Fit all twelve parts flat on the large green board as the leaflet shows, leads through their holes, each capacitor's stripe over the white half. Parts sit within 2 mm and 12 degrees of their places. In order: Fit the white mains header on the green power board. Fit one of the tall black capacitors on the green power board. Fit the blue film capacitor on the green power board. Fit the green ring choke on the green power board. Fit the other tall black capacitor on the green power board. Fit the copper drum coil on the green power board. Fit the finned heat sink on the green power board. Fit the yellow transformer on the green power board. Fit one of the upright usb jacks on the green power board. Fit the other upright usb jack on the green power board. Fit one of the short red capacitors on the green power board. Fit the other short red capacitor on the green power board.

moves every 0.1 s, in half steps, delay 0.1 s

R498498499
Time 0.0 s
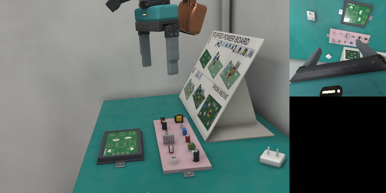C517 R506531392500600500457500590110

E492504
E475512
E460520
E461519
hold
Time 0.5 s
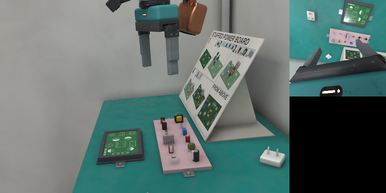C517 R506531392500600500457500590110

hold
hold
hold
hold
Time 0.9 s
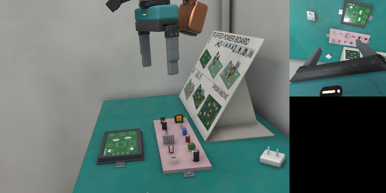C517 R506531392500600500457500590110

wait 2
R500512496503504495460
R503528495506510487460
R507554490509516476460
R510576487512522468460
R513598484513528460460
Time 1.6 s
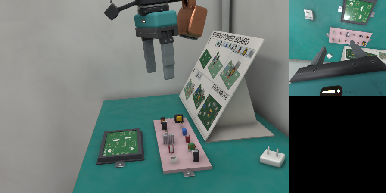C517 R507537392508600503463500593059

R514614482514530454473
R515626482512532451500
R513632483512532451500
R512624484509530455500
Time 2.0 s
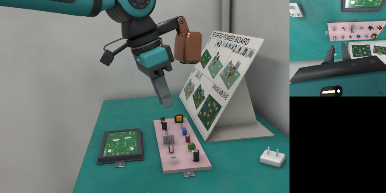C517 R510556389533594506479501598022

R508610487505524460500
R505582491504518470500
R503556494502512478500
R500530496
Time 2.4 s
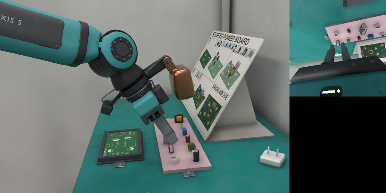C517 R511574387552585503493500600022

hold
hold
hold
hold
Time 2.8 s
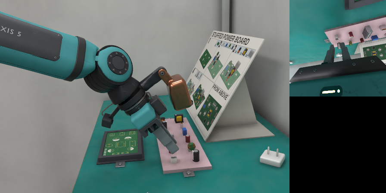C517 R512576386556583502495500600022

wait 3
R498496498
hold
hold
R498514500
R498530500
R498536500
R500530500502500498500
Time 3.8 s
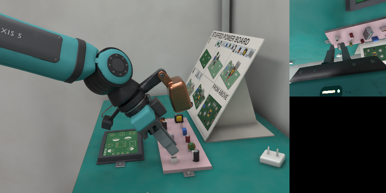C517 R511579386556583502495501600022

R498520498
R498514498
R498508498500500500500
hold
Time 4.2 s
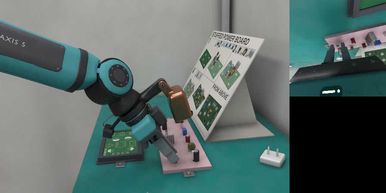C517 R511583386556583503495500600022

hold
R498498500500500500485
hold
hold
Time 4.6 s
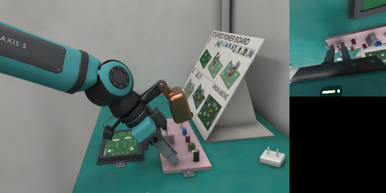C517 R511584386556583503495500600010

hold
hold
R500498500500500500497
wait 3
R498474498
R496452500
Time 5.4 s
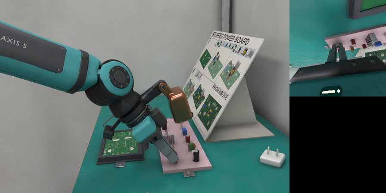C517 R512584387556583503495500600009

R490434507500490500500
R479432519500480500500
R464444534500462500500
R449460547500448500500
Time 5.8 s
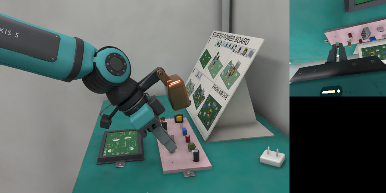C517 R510574388556583506489500599009

R439474560502436500500
R431480566502428500500
R428486571502424501500
R426490572503422499500
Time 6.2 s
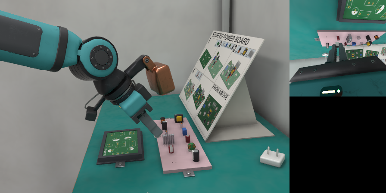C517 R500570398550583525454500589009

R425494572503422499500
R426496572503422500500
R426500573501422501500
R425502573501422502500
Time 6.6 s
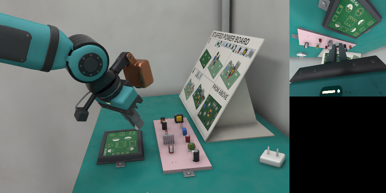C517 R488569410535583544421500561009

R426506573501422502500
R427508571503424501500
R432516566503430501500
R441522556502440501500
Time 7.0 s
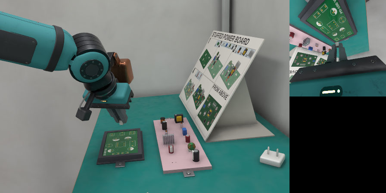C517 R476570422513583554403501522009

R456532540502456502500
R470538527502470502500
R482536513500482502500
R490528506
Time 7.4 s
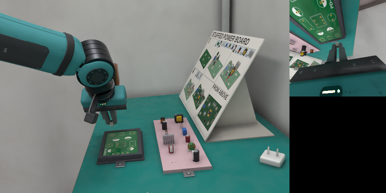C517 R469576429499583556400500498009

R496516500
hold
hold
hold
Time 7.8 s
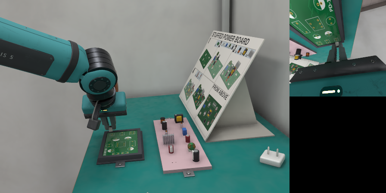C517 R469579429497583556400500495009

R500502498
R500506498
R500508498
R500508498
R500506498
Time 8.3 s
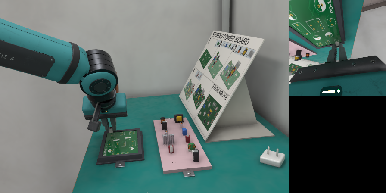C517 R469580429497583556400500495009

R500506500
R498506500
R498508500
R498506498
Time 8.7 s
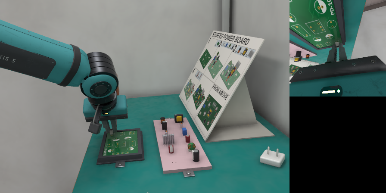C517 R469581429497583556400500495009

hold
hold
hold
R498498498500500500505
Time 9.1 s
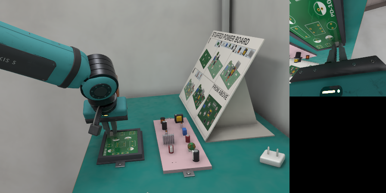C517 R469582429497583556400500495009

hold
hold
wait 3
R500476500
R500456500
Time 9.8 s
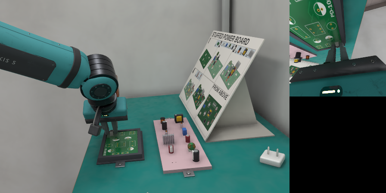C517 R469582429497583556400499495014

R500444498
R502446496
R515460487500502500500
R533472474500506500514
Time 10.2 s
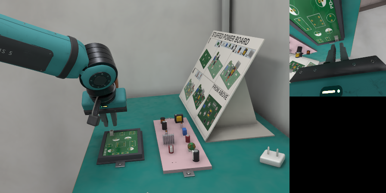C517 R469574429497583556400500495014

R562480453500510500500
R586480435502512500500
R608484418502514498500
R620486409502516498500
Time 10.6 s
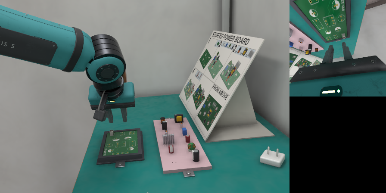C517 R480571421500582557400499501028

R625490404500518498500
R629496403500518500500
R628502402500518500500
R626510405500518500500
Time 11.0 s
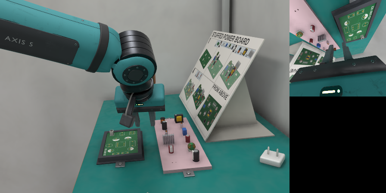C517 R501570406505582557401499510028

R615518413500516498500
R599524426500514498500
R574528444500512498500
R550530461
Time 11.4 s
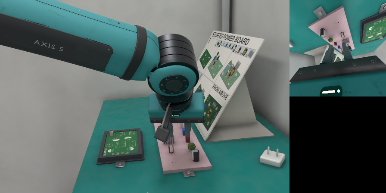C517 R519573392510582557402499519028

R526522479
hold
hold
hold
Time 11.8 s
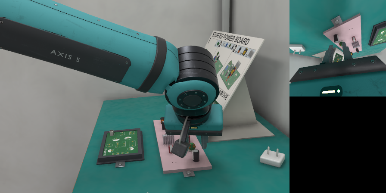C517 R524577388512582556402500521028

hold
R498506500
R498516500
R498524500
R498524500
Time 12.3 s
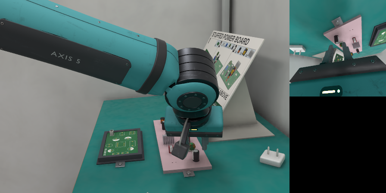C517 R524578388512582556402500521028

R498520498
R498514498
hold
hold
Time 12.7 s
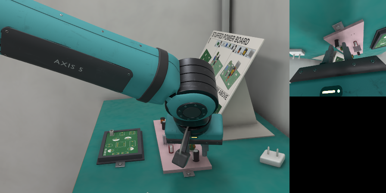C517 R524582388512582556402500521028

R498498500
R498498500500500500481
hold
hold
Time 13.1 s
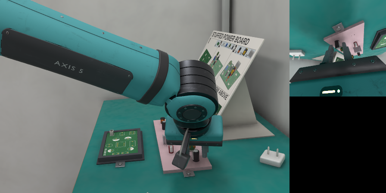C517 R524582388512582556402500521017

hold
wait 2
R498474500
R496450501500502500500
R489432506500510500500
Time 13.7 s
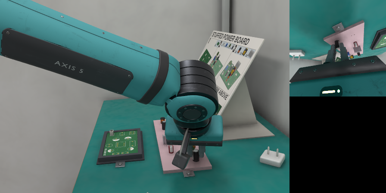C517 R524581388512582556402500521015

R479432515500522500500
R463446527500538498500
R450464538499552498500
R439476545499562498500
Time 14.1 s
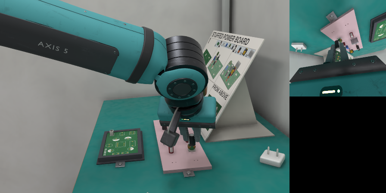C517 R521571391520582554406500535015

R434484549502568499500
R437488547502566499500
R441492544502562499500
R443492541502558499500
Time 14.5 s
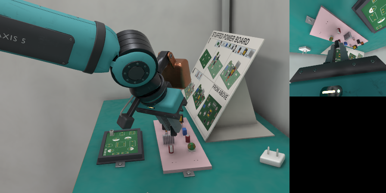C517 R510569399538582543426500567015

R446494539501556499500
R447496539501556498500
R447498538500556500500
R447500540500556500500
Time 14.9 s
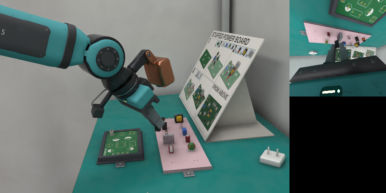C517 R502568405550582528450500587015

R445500541500558500500
R442502545500564500500
R438504549501570498500
R438512547500568498500
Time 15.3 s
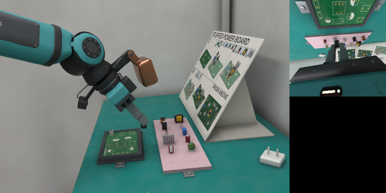C517 R492569412556582510482500598015

R444518541500562498500
R455528531500548500500
R469534520500534500500
R481534510
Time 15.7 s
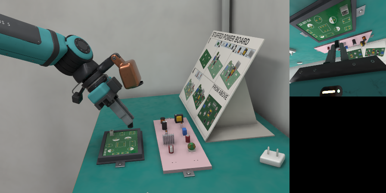C517 R484573419557581491515500599015

R490530504
R496518499500504502500
R500510498
R500502498
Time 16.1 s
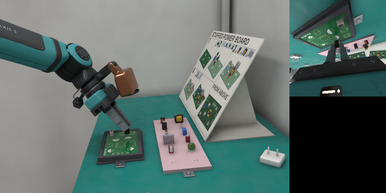C517 R482577420556582488521500598015

hold
hold
R500500498500502498500
R500504498
R500506498
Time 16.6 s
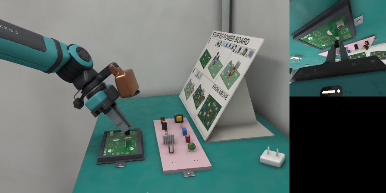C517 R482578420556582487522500598015

R499506496500502500500
R499506496
R500506498
R500508498
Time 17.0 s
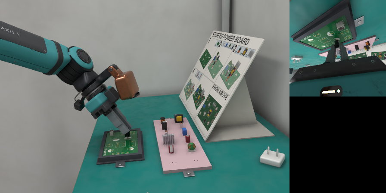C517 R482579420556582487523500597015

R500508498
hold
hold
hold
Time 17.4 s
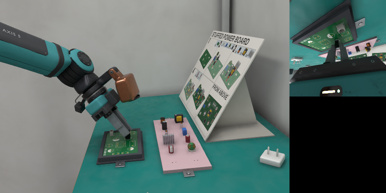C517 R482581420556582486523500597015

R500498498502500500510
R500498498502500500505
R500498498
R500498498500500500500
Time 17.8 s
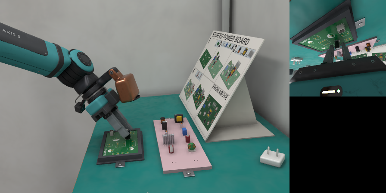C517 R482581420556582487523500597020

hold
hold
R498478499
R498460499
R500450498
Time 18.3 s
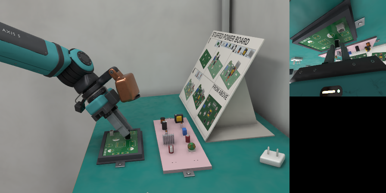C517 R482578420556582487523500597020

R503456497
R520466499500496500500
R541476501500492498510
R577482503500484498500
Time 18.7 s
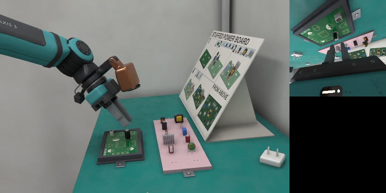C517 R485573420557581488521500598025

R606486506500480498500
R632490507500474500500
R641496508500472498500
R636506507500472498500
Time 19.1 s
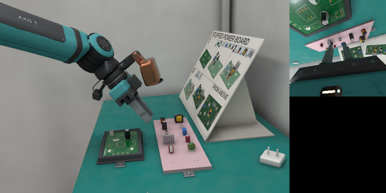C517 R504571422558582495508500600030

R621516506502476496500
R590524504502482498500
R560526502502488498500
R532518501
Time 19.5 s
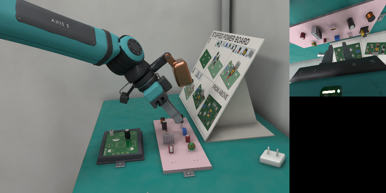C517 R521575423558581502497500600030

hold
hold
hold
hold
R498512498
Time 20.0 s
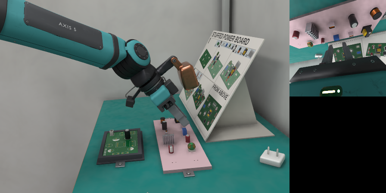C517 R523577423559581503496500600030

R498526498
R498532500
R500528500
R498520498
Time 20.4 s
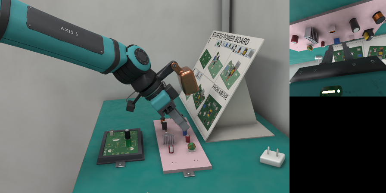C517 R523581423559581503496500600030

R498514498
R498508498
hold
hold
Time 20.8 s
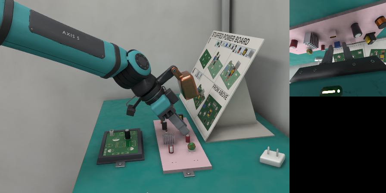C517 R523583423559581503496500600030

R500498498500500500481
hold
hold
hold
